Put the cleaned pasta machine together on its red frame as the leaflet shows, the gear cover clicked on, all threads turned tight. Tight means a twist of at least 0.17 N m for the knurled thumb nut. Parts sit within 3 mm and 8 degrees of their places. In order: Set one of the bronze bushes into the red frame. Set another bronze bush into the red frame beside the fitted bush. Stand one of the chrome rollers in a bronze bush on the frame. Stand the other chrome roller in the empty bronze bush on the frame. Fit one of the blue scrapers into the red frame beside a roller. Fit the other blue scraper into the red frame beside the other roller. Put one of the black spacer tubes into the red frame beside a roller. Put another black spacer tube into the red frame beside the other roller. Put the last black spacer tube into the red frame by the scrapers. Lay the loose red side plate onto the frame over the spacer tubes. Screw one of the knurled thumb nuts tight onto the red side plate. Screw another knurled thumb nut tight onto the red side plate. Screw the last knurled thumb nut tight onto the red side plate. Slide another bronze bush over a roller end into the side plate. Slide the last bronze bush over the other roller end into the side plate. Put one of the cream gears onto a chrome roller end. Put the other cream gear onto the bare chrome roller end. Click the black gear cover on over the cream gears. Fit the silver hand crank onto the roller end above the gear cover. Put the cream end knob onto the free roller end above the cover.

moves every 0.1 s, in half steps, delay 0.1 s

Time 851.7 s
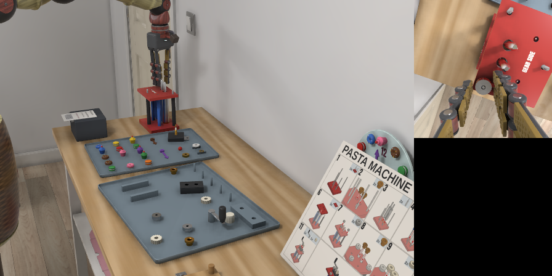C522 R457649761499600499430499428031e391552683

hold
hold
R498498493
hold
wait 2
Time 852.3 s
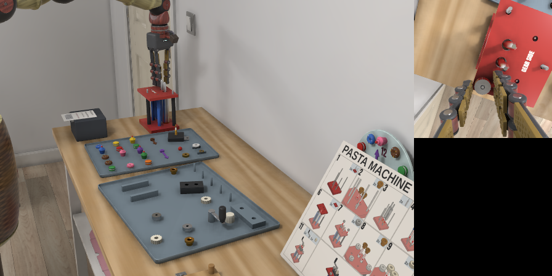C522 R457650761499600499430499428031e391552683

hold
R499496498500500500481
hold
hold
hold
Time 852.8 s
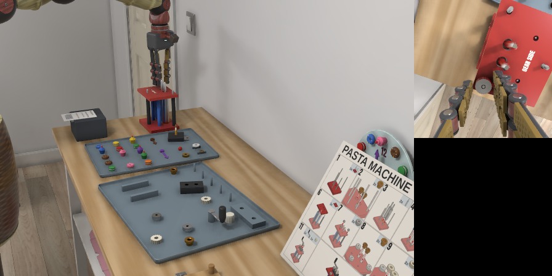C522 R457650761499600499430499428031e391552683

hold
hold
hold
hold
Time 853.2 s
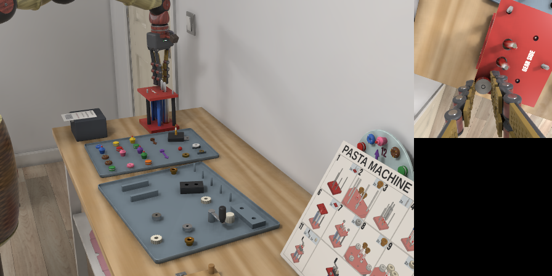C522 R457650761499600499430499428022e391552683

hold
hold
R499496496500524500500
R499496496500566500500
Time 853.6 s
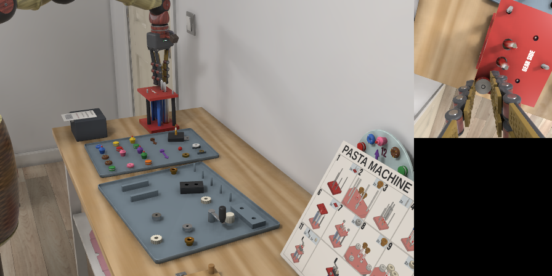C522 R457650761499600499429499430021e391552683

R499496496500596500500
R499496496500606500500
R497496495500606500500
R497496495500606500500
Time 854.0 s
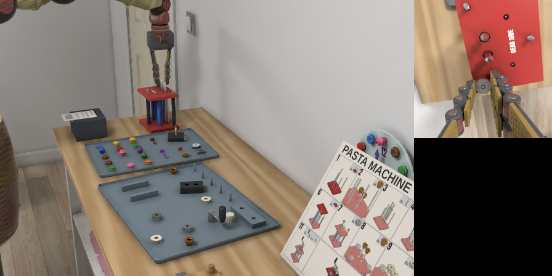C522 R457650761499600499400499492021e392552683

R497496495500608500500
R497496495500608500500
R497496497500608500500
R497496497500608500500
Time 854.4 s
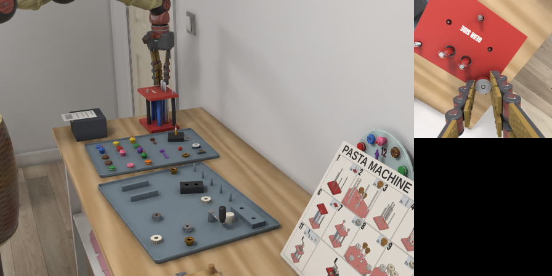C522 R457650761499600499424500565021e392552683

R497496497500606500500
R497496497500606500500
R497496497500608500500
R497496497500608500500
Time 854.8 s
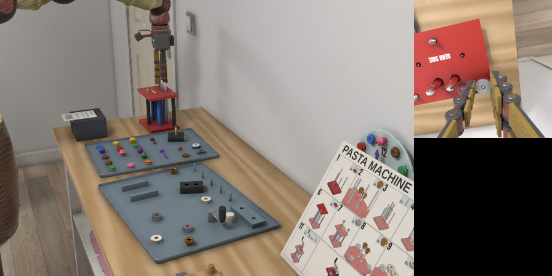C522 R457650761499600499493501600021e392552683

R497496497500608500500
R497496497500608500500
R499496498500594500500
R499496498500574500500
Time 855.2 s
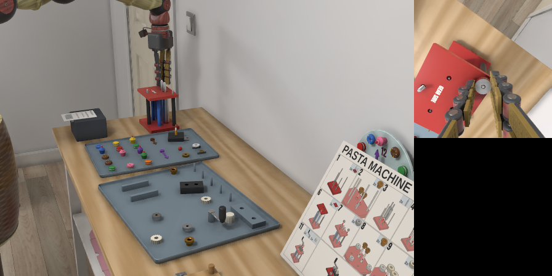C522 R457650761499600499566501575021e392552683

R499496498500560500500
R499496498500556498500
R499496498500546498500
R499496498500532500500
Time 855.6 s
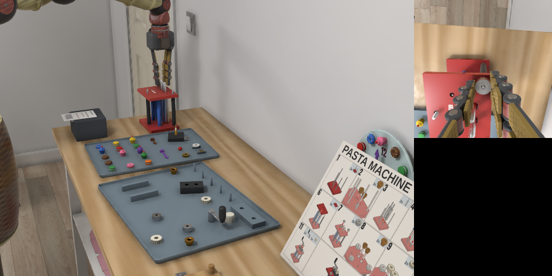C522 R457650761500600499592501540021e391552683

R499496498502522500500
R499496498502520500500
R499496498500520500500
R499496498500520500500
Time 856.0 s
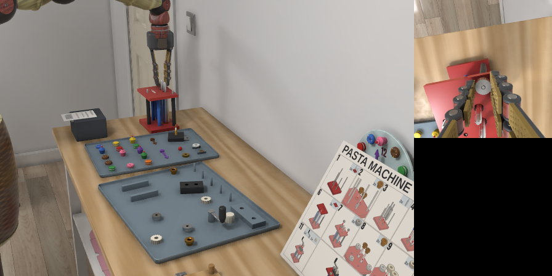C522 R457650761499600499597501526022e392552683

R499496496502518499500
R499496496502518499500
R499496496500520500500
R499496496500520500500
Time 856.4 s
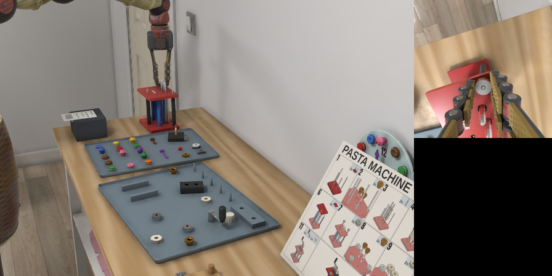C522 R457650761499600499599501511022e392552683

R499496496500520500500
R499496498500518500500
R499496498500514498500
hold
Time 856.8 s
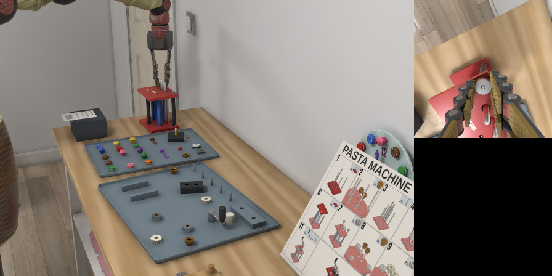C522 R457650761499600498600501498021e392553683

hold
R499496496502520500500
R499496496502534500500
R499496496500526500500
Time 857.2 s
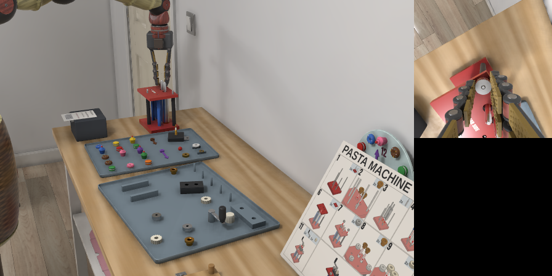C522 R457650761499600499599501487022e392552683

R499496496500512500500
hold
hold
R499496496500502498514
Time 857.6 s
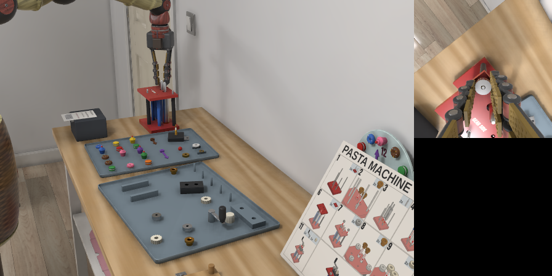C522 R457650761499600499598501479021e392553683

hold
hold
R499496496500500500500
hold
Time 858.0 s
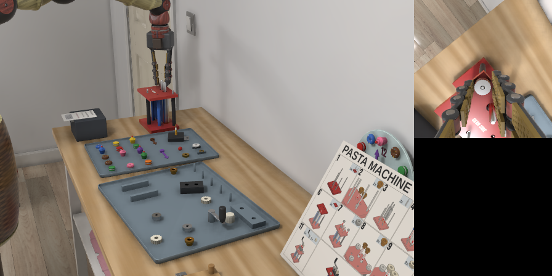C522 R457650761500600499598500479031e392552683

hold
R497488495
R497472495
R498454493
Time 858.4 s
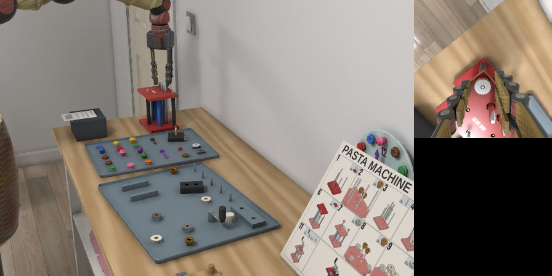C522 R457648761499600499598500479036e391551683

R497440489
R499438473
R499446452
R501456430
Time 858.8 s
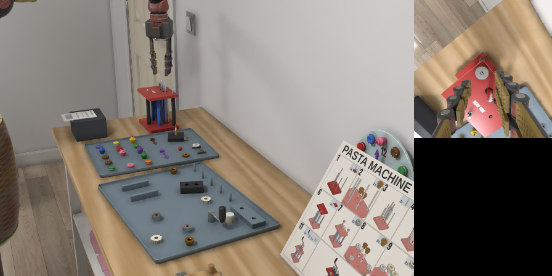C522 R457637757500600499598500479036e390540679

R504462410500498500500
R505470396
R503478389
R503486389
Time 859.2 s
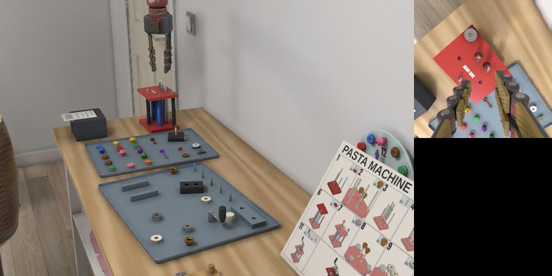C522 R458631736500600500598500480036e388523666

R505490390500498500500
R505494388
R503496387
R503500387
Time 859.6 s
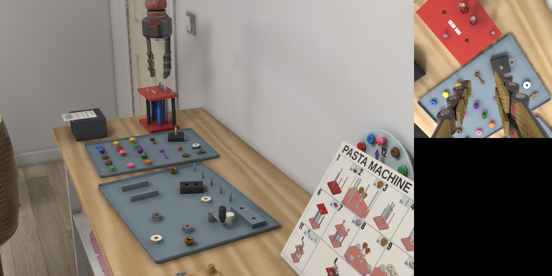C522 R459630715500600500598500481036e386514656

R503502387498498501500
R505504388
R505504388498498500500
R503506387
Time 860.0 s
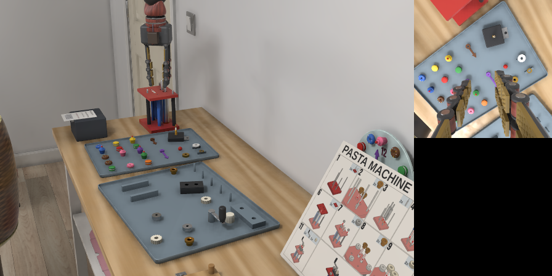C522 R460631689500600500598500482036e385505641

R503508387
R505510390498498500500
R505512390
R503514389
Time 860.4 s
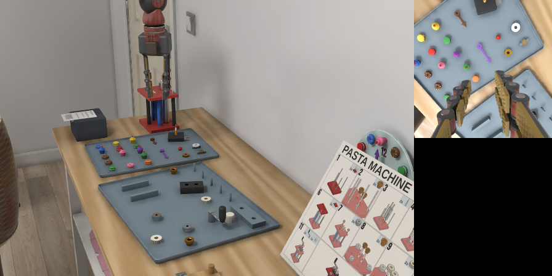C522 R461634665500600500599500483036e384501630

R503514389
R503516389498498500500
R504516392
R502518393
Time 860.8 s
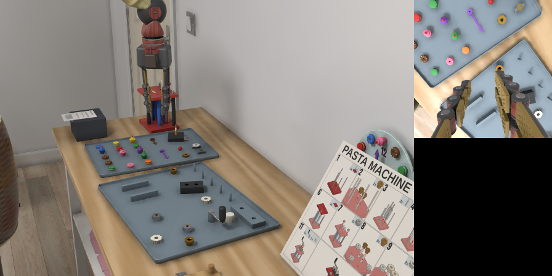C522 R462638642500600500599500484036e385500619

R504522394
R502524393498498500500
R504524394
R502524393
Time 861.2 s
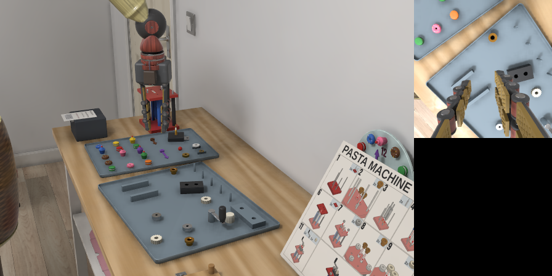C522 R463644619500600500599500485036e387501609

R502528393498498500500
R501532395
R502534400
R504536400
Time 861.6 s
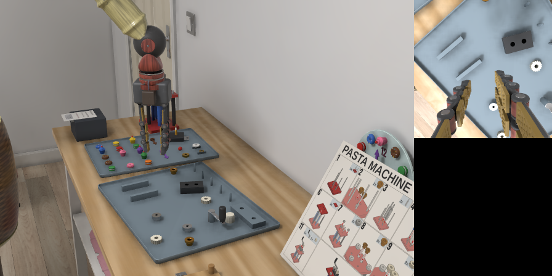C522 R464651596500600501599500486036e392505599

R502542402498498500500
R500550407
R502556418
R501560438
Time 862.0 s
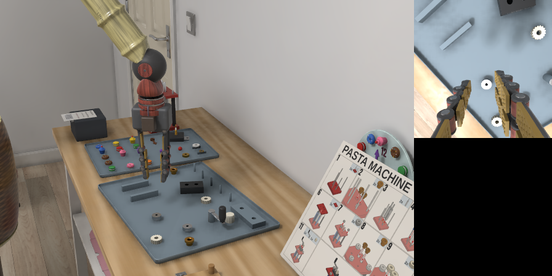C522 R465662576499600501599501487036e398513588

R499560463
R498550483
R499536496
R498520500
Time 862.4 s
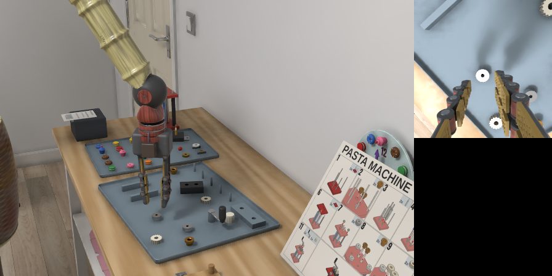C522 R466674571499600500599501487036e403520584

R498508501
hold
hold
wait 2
R497496503
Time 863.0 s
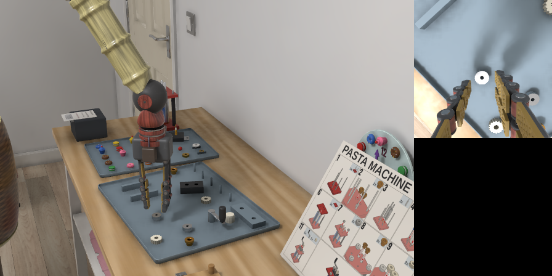C522 R466675571500600500599500487036e404521584

R497496505
hold
hold
R498498501
R496506501
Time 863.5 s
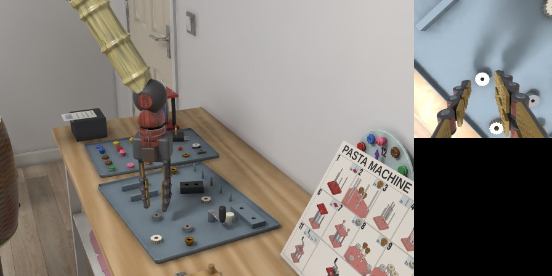C522 R466675571500600500599500487036e404521585

R495516503
R495524503
R498526501
R498520500
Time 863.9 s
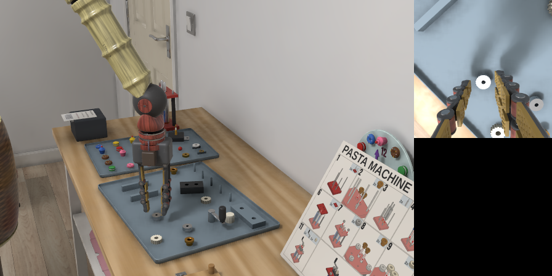C522 R465680572499600500599501486036e406525584

R498512500
R496504501
R498500501
R498496501
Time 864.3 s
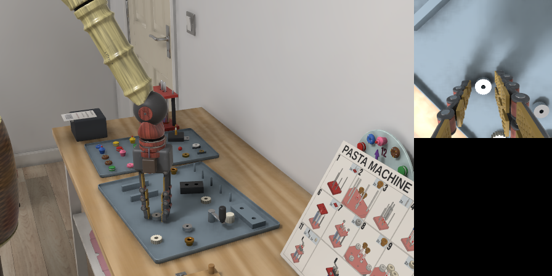C522 R465683572500600500599500487036e407526584

hold
hold
hold
R498496500500500500482
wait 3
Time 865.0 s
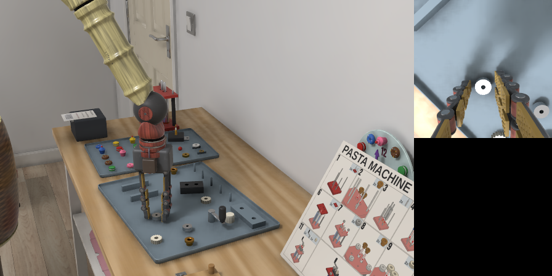C522 R465683572500600500599500487033e407526584

hold
hold
hold
hold
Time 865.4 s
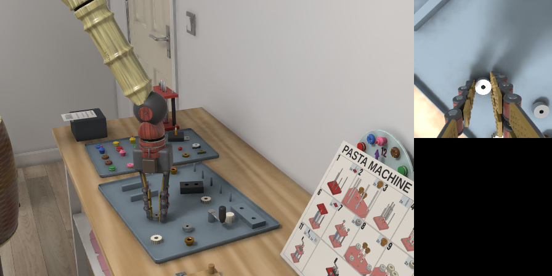C522 R465683572500600500599500487022e407526584

R498488501
R497474503500498498500
R497456512500496498500
R496442526500492500500
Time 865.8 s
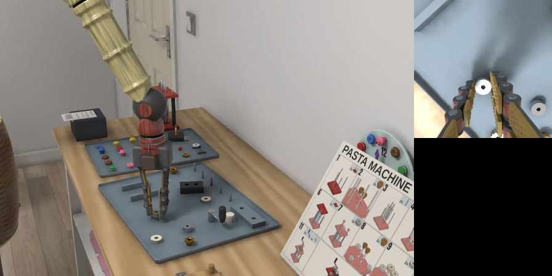C522 R465678573501600500599499488022e404523585

R499434547500486502500
R499434570500480502500
R501440587500474500500
R499446595502470500500
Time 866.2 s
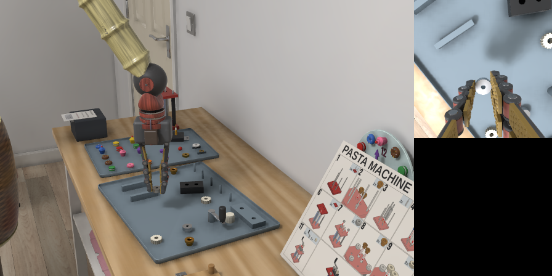C522 R466665586500600499600500502022e399514594

R500450599502470500500
R500454601502470500500
R499458603502468500500
R501462605502468500500
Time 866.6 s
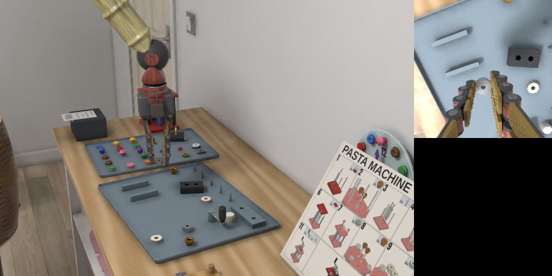C522 R466656608500600500597500525022e395508605

R501464605502468500500
R501466605502468500500
R500468607502468500500
R500470607502468500500
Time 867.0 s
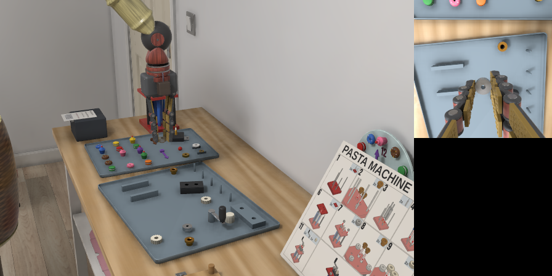C522 R467649631500600500588500547022e392506616

R498472607502468500500
R500472607502468500500
R500474609502468500500
R500474609502466500500
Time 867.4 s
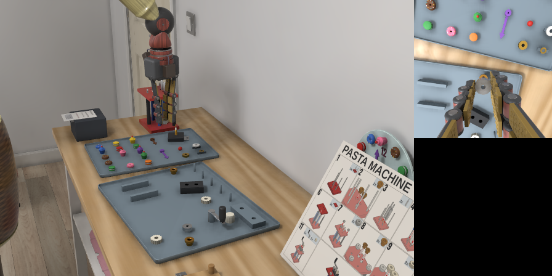C522 R467644651499600500576501565022e391506623

R500476607500466500500
R500476607500468500500
R500478607502468500500
R500478607502466499500
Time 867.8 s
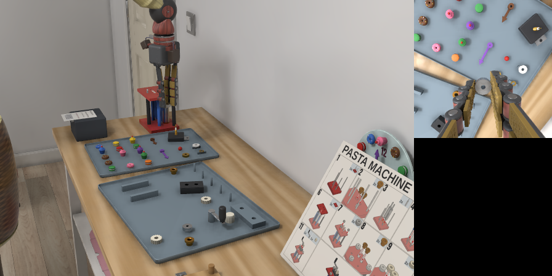C522 R467640674499600499558501581022e391508635

R501480605502466499500
R500480607502468500500
R500482607502468500500
R502482608502468500500
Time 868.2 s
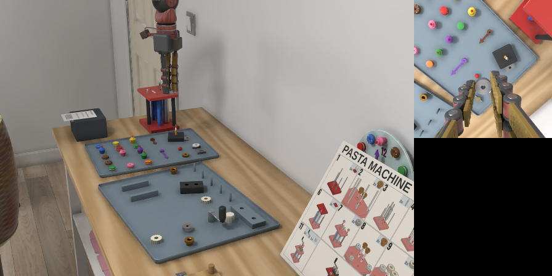C522 R468636701499600499533501594022e392515649

R501484605502466500500
R501486605502466500500
R500490599502470499500
R501492587502472499500
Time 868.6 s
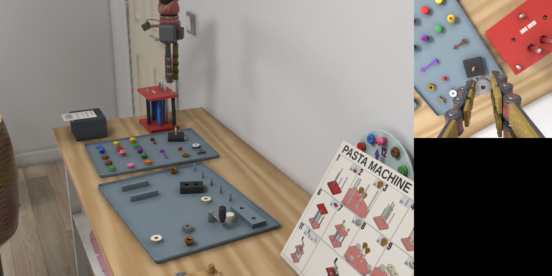C522 R468634724499600499510501600022e394525661

R501498568502478499500
R500504551502484500500
R501516529500490500500
R500534510
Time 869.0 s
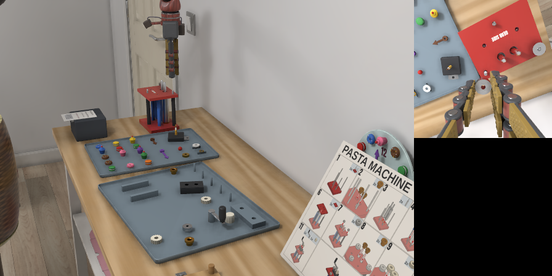C522 R469636736499600499496501600022e395534668

R498540500502498499500
R499536496
R499518496
R499506496
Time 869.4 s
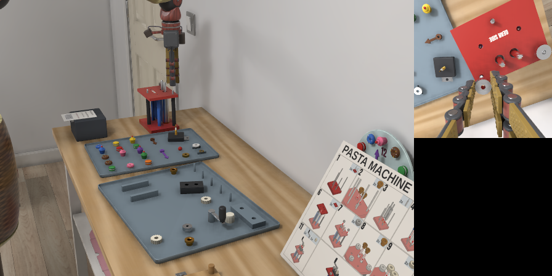C522 R469644737499600500495500600022e396537669

R499498498
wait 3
R499496496
R500496492
hold
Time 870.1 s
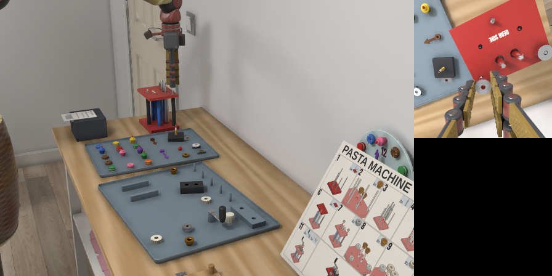C522 R469644737499600500495500600022e396537669

R500494494
hold
hold
hold
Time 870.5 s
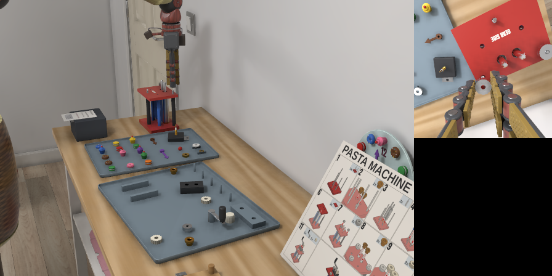C522 R469644736499600500495500600022e396537669

R497500497
R495504495
R495506495
R497506495
R499506498
